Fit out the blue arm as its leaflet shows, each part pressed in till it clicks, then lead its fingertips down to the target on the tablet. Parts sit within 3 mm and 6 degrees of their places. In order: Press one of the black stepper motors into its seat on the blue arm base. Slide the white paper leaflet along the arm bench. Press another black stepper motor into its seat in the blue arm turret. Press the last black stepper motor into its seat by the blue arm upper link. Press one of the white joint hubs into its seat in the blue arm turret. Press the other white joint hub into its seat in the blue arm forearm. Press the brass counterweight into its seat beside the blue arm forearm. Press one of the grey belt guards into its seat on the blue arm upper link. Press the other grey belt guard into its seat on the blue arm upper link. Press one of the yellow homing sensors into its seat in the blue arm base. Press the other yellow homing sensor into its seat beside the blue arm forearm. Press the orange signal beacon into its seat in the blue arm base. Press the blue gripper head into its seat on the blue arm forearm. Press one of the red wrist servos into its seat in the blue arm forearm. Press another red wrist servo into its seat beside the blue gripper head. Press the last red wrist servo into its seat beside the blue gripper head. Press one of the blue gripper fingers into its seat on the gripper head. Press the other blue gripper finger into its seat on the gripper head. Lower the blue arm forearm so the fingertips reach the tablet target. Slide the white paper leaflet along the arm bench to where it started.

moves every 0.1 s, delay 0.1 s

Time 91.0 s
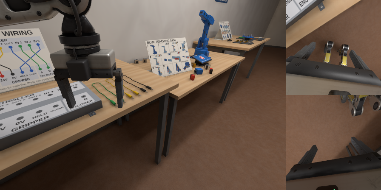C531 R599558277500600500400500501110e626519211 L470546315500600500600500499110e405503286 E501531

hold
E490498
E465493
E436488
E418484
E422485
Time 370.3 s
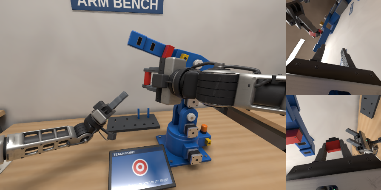C520 R501519351442507581489598483039e594515268 L483539365573438529493535593051e395554298 E520520

R512451500510490518500
R513454500509491514500
R510466502506494508500
R505481503503497504500
R501491502
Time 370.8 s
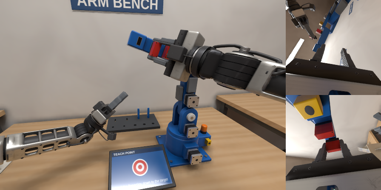C520 R506499351432482571468594493039e598525268 L483539365573438529493535593051e395555298 E520520

hold
R500500500
hold
R500501501
R500501504499502500500
R499500506
R499500506
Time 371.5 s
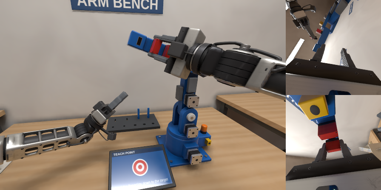C520 R506497352433481571467594494039e598525268 L483539365573438529493535593051e395555298 E520520

R499500506
R499500505
R499500504
R499500504
R499500504
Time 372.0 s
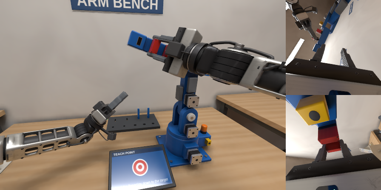C520 R506497355433481572466594494039e596524270 L483539365573438529493535593051e395555298 E520520

R499500503
hold
hold
R500501505
R499501509
R498500512
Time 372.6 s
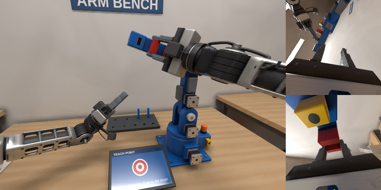C520 R506497356433481572467594494039e595524270 L483539365573438529493535593051e395555298 E520520

R498500514
R499501509
R500501506499502500500
R500501505
hold
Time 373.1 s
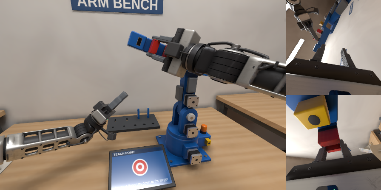C520 R505497357432481571467594494039e595524271 L483539365573438529493535593051e395555299 E520520

R499501505
hold
hold
R500501501
R501501498
hold
hold
R500500499500500500500
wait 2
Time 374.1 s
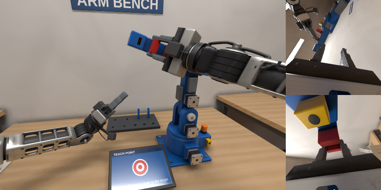C520 R506497356433481572467594494039e595524270 L483539365573438529493535593051e395555298 E520520

hold
R500500500
hold
hold
hold
R500500500500500500510
R500500500500500500508
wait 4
E503501
E522507
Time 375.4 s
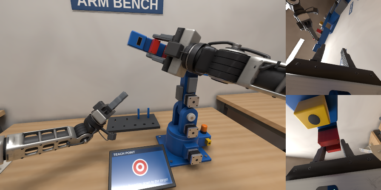C520 R506497356433481572467594494047e595524270 L483539365573438529493535593051e395555298 E520520

E551517
E582528
E599533
E595532
E570523
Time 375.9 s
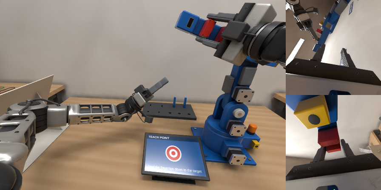C526 R548494348460481590466594505047e604521237 L530536363579438503524535590051e424552329 E539526

hold
hold
hold
hold
hold
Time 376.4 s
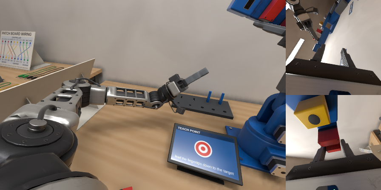C530 R569493337478481596468594511047e604520218 L554535355578438489540535584051e445551342 E550530

hold
R500500498
R499501490
R497502481
R496503477
R495505477
R487513481502494495500
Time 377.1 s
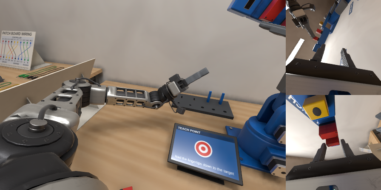C530 R569493332478481596468594511047e606521212 L554535355578438489541535584051e445551342 E550530

R477523486506488489500
R468535488510483483500
R462542486513481479497
R459544483515480476500
R458544482517480476500
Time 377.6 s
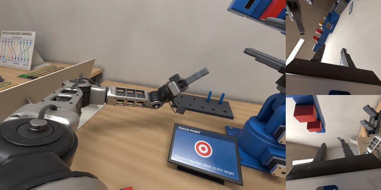C530 R558505323457477587483597517046e608537210 L554535355578438489540535584051e445551342 E550530

R459545482518481476500
R461546482519482476500
R463545481521482477500
R464546482521482477497
R464546482521483478500
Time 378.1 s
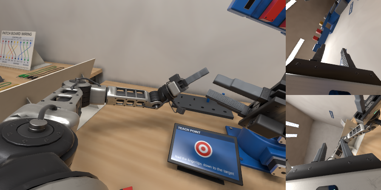C530 R534532312419481555516584552044e604555215 L554535355578438489540535584051e445551342 E550530

R465546482522483478500e489510516
R467547482522482479500
R469547483522482479500
R469548484522481479500
R470548485522480479497
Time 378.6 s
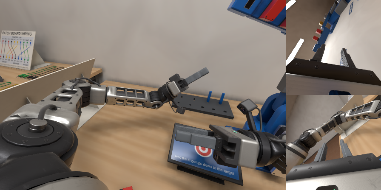C530 R516556302402502522520547586041e597561224 L554535355578438489540535584051e445551342 E550530

R471548486521480480500
R472548486519479480500
R474545487516479481500e480490527
R477540489514480482500
R482531492510484486500
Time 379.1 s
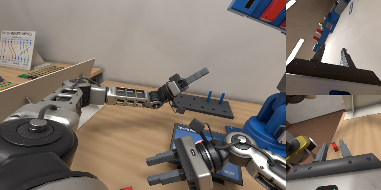C530 R501582294407535491493508599038e587561236 L554535355578438489540535584051e445551342 E550530

R487521495506489491500
R494510498
R498503499501499498500
hold
R500500500
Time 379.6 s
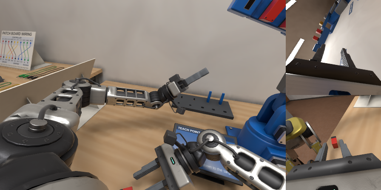C530 R495592292415549480477500597038e581559243 L554535355578438489540535584051e445551342 E550530

R500501500
R496505500
R490511500500499500500
R485518498
R482522497
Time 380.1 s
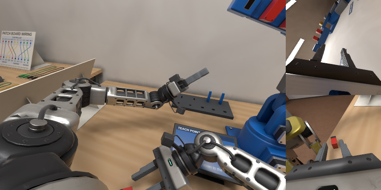C530 R493594292416550479476500597038e580560244 L554535355578438489540535584051e445551342 E550530

R484520496
R488514497
R494507498
hold
R500500500
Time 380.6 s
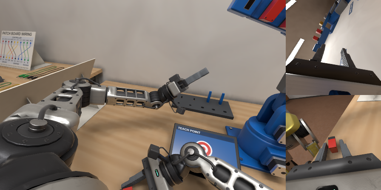C530 R486603290416550479476500597038e575565244 L554535355578438489540535584051e445551342 E550530

R500500500500500500471
hold
hold
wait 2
R500497500
R500494500
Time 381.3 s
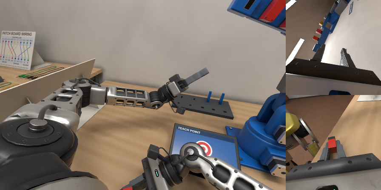C530 R486603290416550479476500597019e575565244 L554535355578438489540535584051e445551342 E550530

R500491500
R500491500
R500494501
hold
hold
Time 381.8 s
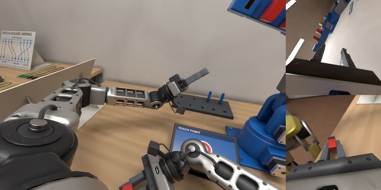C530 R486599290416550479476500597019e576563245 L554535355578438489540535584051e445551342 E550530

hold
E491497
E468489
E436479
E409470
E400467
